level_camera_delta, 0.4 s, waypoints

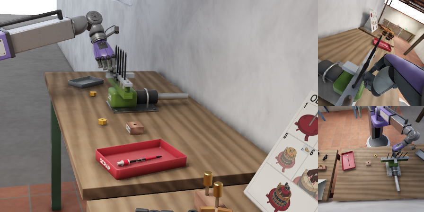R -158 393 1664, 24 97 7, 31 -1 -95, 3, tips 17 31 121, 18 65 123, 7 32 70, -8 28 65, -16 31 56. Base. Camera 536, 2 30 96, 100 -7 0

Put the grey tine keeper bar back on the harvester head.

R499500500500500499502t499498500i498502500m500500501r500500499l500500501 B500500500
